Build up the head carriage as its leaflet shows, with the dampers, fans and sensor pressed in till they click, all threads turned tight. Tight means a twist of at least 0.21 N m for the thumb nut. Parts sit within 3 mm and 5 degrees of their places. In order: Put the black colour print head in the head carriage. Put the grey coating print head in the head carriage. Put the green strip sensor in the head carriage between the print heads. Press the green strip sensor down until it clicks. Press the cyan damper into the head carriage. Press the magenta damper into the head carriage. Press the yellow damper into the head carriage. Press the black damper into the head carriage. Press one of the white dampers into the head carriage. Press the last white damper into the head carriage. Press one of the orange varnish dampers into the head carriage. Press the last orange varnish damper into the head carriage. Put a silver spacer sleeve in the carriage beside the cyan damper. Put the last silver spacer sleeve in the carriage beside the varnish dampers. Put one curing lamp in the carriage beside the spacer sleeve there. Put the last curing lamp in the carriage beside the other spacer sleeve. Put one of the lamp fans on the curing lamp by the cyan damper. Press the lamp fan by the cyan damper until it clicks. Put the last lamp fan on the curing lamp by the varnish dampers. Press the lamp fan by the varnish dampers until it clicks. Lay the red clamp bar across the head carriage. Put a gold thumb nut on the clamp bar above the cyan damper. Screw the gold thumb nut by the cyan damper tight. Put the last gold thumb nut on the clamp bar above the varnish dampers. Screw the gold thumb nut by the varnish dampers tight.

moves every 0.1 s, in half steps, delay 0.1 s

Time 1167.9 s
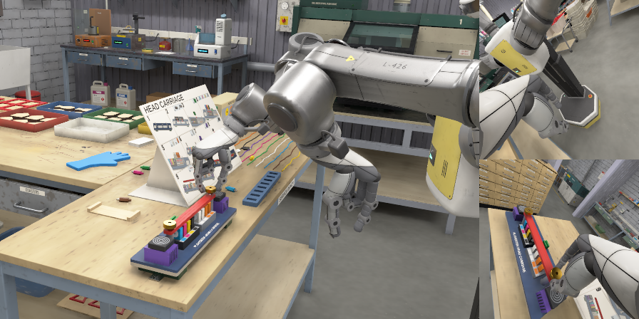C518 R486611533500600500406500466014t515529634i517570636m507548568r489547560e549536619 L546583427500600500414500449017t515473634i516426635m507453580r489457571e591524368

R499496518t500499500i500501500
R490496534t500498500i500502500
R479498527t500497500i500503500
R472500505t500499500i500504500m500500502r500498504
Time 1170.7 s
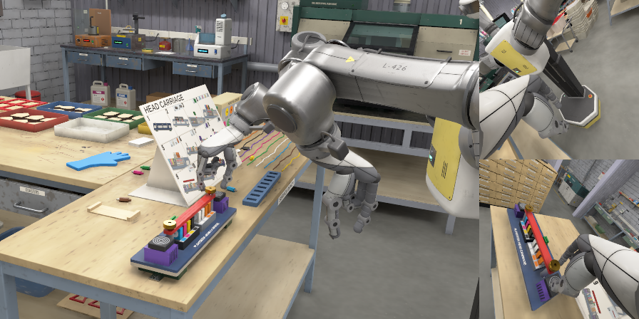C518 R487611538500600500406500466016t515528634i516575636m507547580r489543571e552536623 L546583428500600500414500449017t515473634i516426635m507453580r489457571e591524368

R458498468i500496499
R490498453i500501500e476498457
R513498453
R525496451
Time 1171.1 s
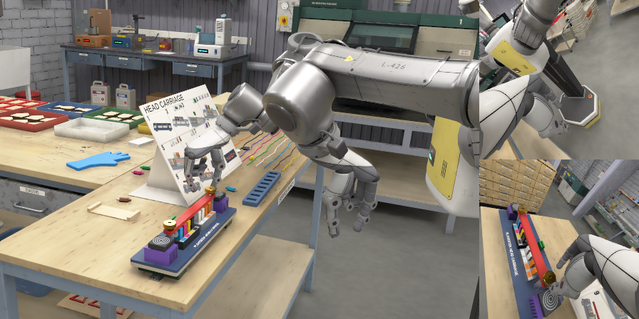C518 R482611531500600500406500466027t513517635i516573635m507547581r489543571e548536616 L546583428500600500414500450017t515473634i516426635m507453580r489457571e591524369

R542498472t502513499
R560498503t502514499
R544500532t501506499
R514498547t500500499
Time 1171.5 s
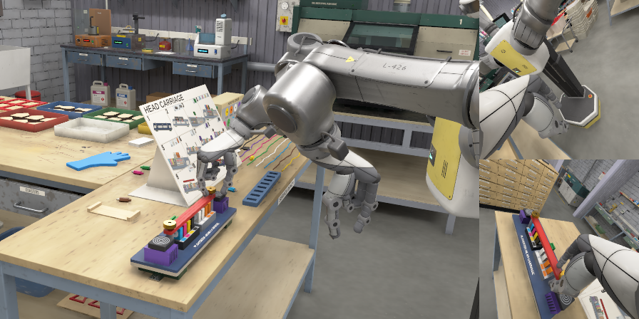C518 R491611530499600500406499466014t515530634i516574635m507547581r489543571e549537619 L546583427500600500414500449017t515473634i516426635m507453580r489457571e591524368

R491500552t500497500
R481502557i499495499e517490525
R478502541i499487498e506488504
R471498510i500488498e491498483
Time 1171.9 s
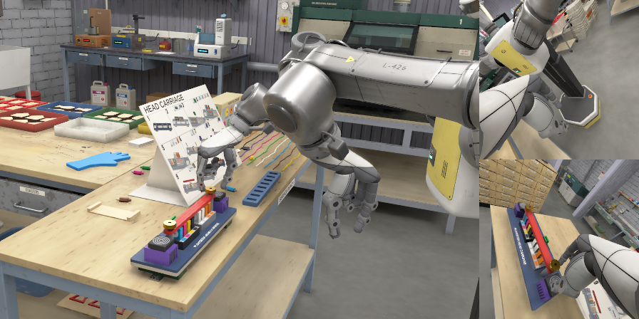C518 R488612538500600500406500466017t515528634i516575635m507547580r489543571e553535624 L546583427500600500414500449017t515473634i516426635m507453580r489457571e591524368

R476496495i500497499
Ri500501500
Ri500502501
hold
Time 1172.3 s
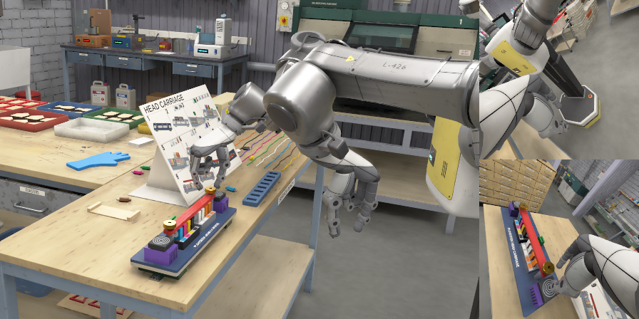C518 R484611537500600500406500466016t515527634i516573635m507547580r489543571e551535622 L546583427500600500414500449017t515473634i516426635m507453580r489457571e591524368

R502498502
R490498497
R475498489
R481498475
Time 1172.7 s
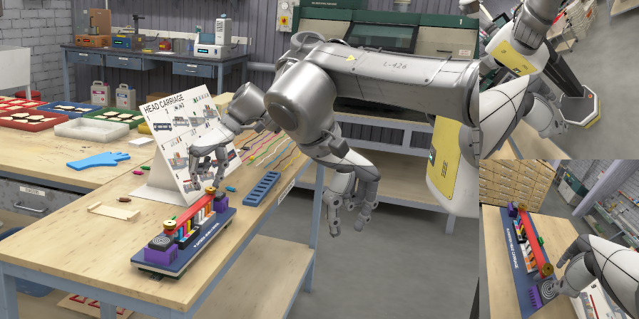C518 R482611537500600500406500466016t515528634i516574636m507547580r489543571e550536620 L546583427500600500414500449017t515473634i516426635m507453580r489457571e591524368

R502498462
R518498457
R527498447t501506500
R542498468t502513499
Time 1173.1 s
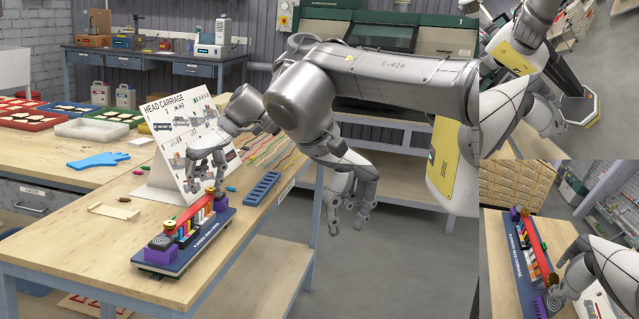C518 R484611529500600500406500466026t513518635i516574636m507547580r489543571e547537615 L546583428500600500414500450017t515473634i516426635m507453580r489457571e591524369

R560500501t503514499e511496521
R546500534t501506499
R515498549t500499500
R491500552
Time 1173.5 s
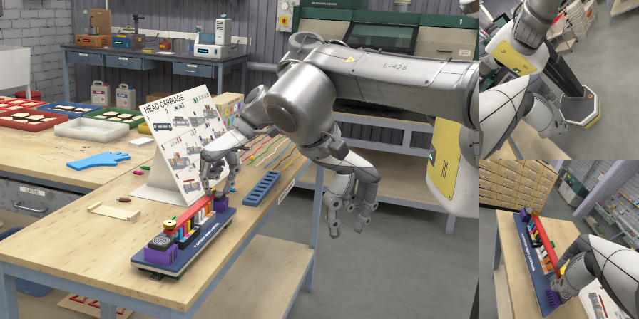C518 R491611531499600499406499465016t515530634i518578636m507547580r489543571e550536620 L546583427500600500414500449017t515473634i516426635m507453580r489457571e591524368

R479502557
R462502536i499488498
R444500501i500488498
R458496470i500497499
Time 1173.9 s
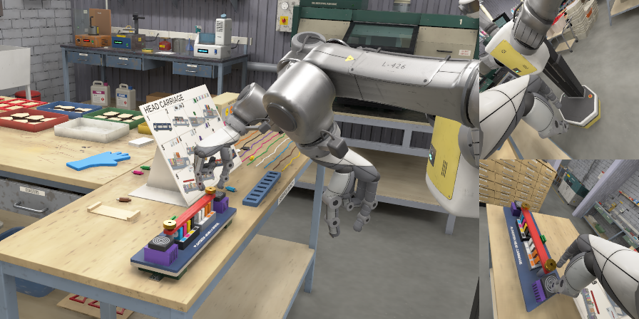C518 R483612538500600499406500466016t515528634i517573635m507547580r489543571e551536621 L546583428500600500414500450017t515473634i516426635m507453580r489457571e591524369

R492498456i500501500e478498459
R515498453
R525498449
R540498470t502513499
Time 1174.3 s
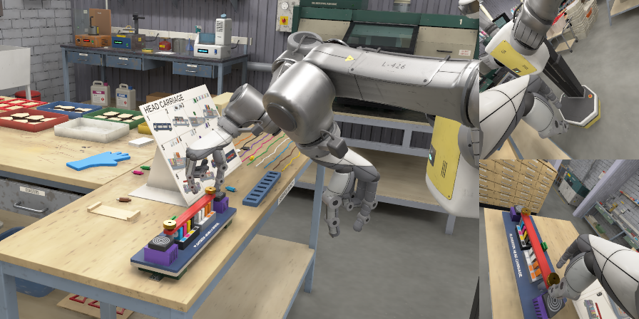C518 R484612529500600500406500466026t513518635i517573635m507547581r489543571e547536614 L546583428500600500414500450017t515473634i516426635m507453580r489457571e591524369

R560500503t502514498
R546500534t501506499
R516498547t500499500
R491498550e517492527
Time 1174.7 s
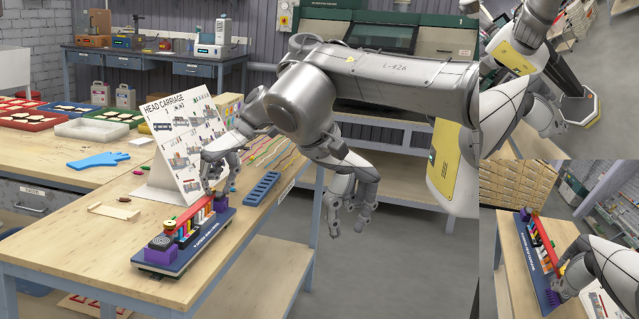C518 R491611531499600499406499465016t515530634i518578636m507547581r489543571e550537620 L546583427500600500414500449017t515473634i516426635m507453580r489457571e591524368

R479502557
R462502536i499488499
R446500499i499488499
R458496470i499497500
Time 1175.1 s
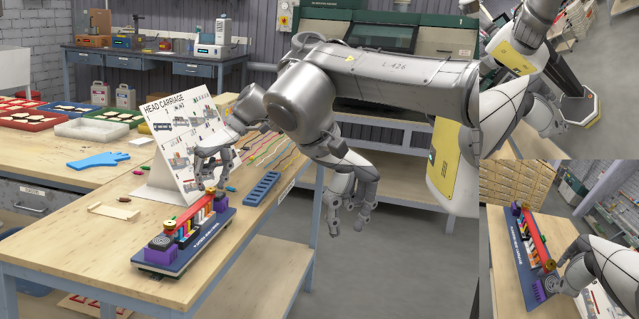C518 R483612538500600500406500466016t515528634i517573635m507547580r489543571e551536621 L546583428500600500414500450017t515473634i516426635m507453580r489457571e591524369

R490496455i499500500
R513496453i500502500e482500465
R525498449
R542498472t502513499
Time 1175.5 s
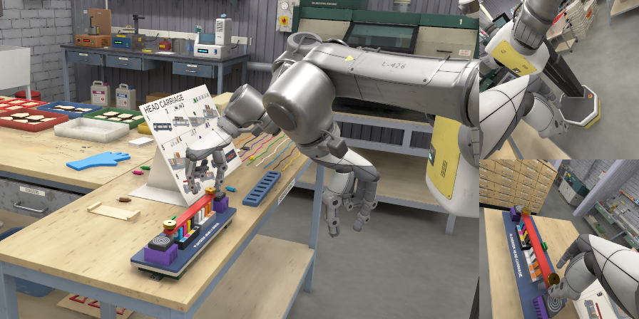C518 R484612529500600500406500466026t513518635i516573635m507547581r489543571e547536614 L546583428500600500414500450017t515473634i516426635m507453580r489457571e591524369

R560500503t502514498
R544500532t501506499
R514498547t500500499
R491498552t500498501e517490525
